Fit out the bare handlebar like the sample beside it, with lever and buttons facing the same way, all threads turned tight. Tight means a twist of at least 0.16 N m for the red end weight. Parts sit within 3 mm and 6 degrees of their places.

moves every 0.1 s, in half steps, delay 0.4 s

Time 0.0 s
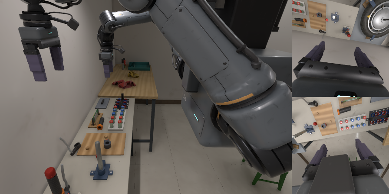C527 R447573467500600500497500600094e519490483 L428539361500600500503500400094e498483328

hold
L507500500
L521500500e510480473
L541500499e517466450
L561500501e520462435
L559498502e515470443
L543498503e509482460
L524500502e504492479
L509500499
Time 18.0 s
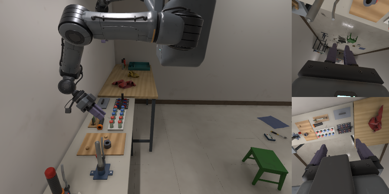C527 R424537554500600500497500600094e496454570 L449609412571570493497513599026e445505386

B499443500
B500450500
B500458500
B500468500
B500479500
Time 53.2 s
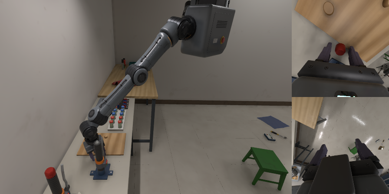C527 R600537664500600500575500567094e659454619 L437675405509599513584485552051e489562438

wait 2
L496490501e472452478
L496478499e455420465
L492456492
L494438493
L492422492
L492416492
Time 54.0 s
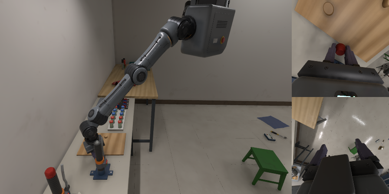C527 R600537664500600500575500567094e659454619 L437674406509599513584485552031e487558436

L496418491500488498500
L499420488499472496500
L502422483498450492500
L503422479496428491500
L505426478495416489500
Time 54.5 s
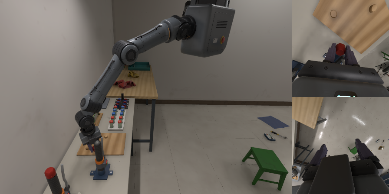C527 R600537664500600500575500567094e659454619 L435657403509599512584486552031e476530426

L507428476497412488500
L511436475497410488500
L512444473495410487500e529462473
L513454475497410486500e527476475
L515464476497410486500
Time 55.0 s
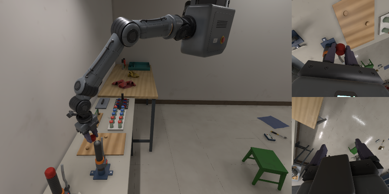C527 R600537664500600500575500567094e659454619 L436635398508599514544484588031e479509418

L519474475496410484500
L520486479497410486500
L520496481497414486500
L520500481498418484500
L515500484499434488500
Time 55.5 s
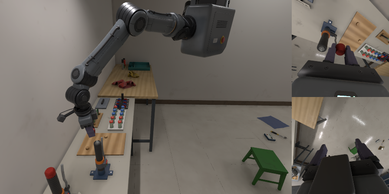C527 R600537664500600500575500567094e659454619 L439620391506598517458487590031e486498411

L510500490498456492500
L507500494499476496500
L502500500500492498500
hold
L498500500500500500500
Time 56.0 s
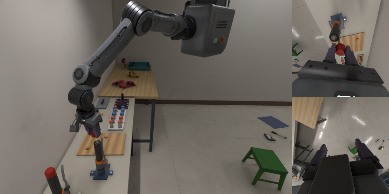C527 R600537664500600500575500567094e659454619 L444618386505598520406498534031e492498406

hold
hold
hold
L505500493
L509502484
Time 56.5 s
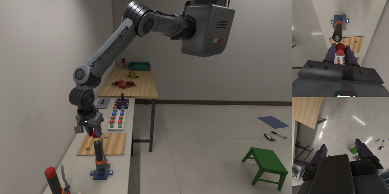C527 R600537664500600500575500567094e659454619 L445618385505598520403500523031e493498406

L511508477
L511512477
L507512484
L502510491
L502508498
hold
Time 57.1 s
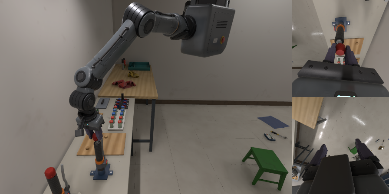C527 R600537664500600500575500567094e659454619 L447620382505598520403500524031e493499406

L500502500
hold
L500502500500500500500
hold
L500502500500502500500
L500502500500516500500
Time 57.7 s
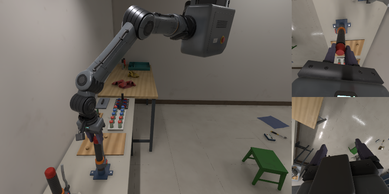C527 R600537664500600500575500567094e659454619 L448622380505598520403500524031e493502406

L500502500500534500500
L500502500500556500500
L500502500500572500500
L500502500500578500500
L500502500500578500500
L500502500500578500500
L500502500500576500520
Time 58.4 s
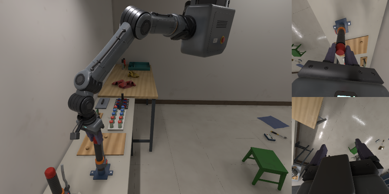C527 R600537664500600500575500567094e659454619 L448622380510598518412500547031e489502408

L500502500500562500500e493504506
L500502500500544500500
L498502500500524500500
hold
hold
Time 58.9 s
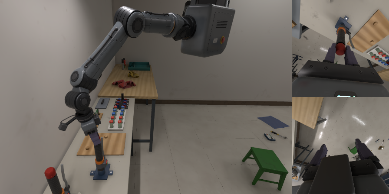C527 R600537664500600500575500567094e659454619 L448622380519598508460500592031e483501414

hold
L500500500
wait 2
L500500500495478507500
L500500500491454514500
L502498498489430517500
L500498500488410517500
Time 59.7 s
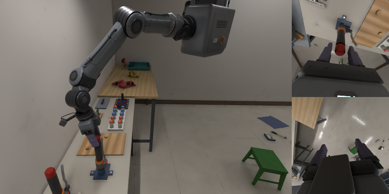C527 R600537664500600500575500567094e659454619 L448622380521598502487500599051e483502414

L500500500491400516500
L500500500495398515500
L502500500496400509500e537504473
L500500500498400502500
L498500502500400500500
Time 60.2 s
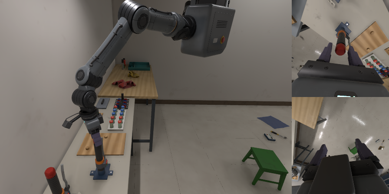C527 R600537664500600500575500567094e659454619 L448622380508600501439504579051e489496409

L500498500500400498500
L500500500500400498500
L500500500500398500500
L500500500500398500500e523524484
L500500498500400500500
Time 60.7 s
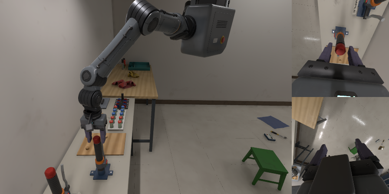C527 R600537664500600500575500567094e659454619 L448622380499600501400499504051e498497403

L500500500500400500500
L500500500502400498500
L500500500502400500500
L500500500500404500476
L502500500500422498500
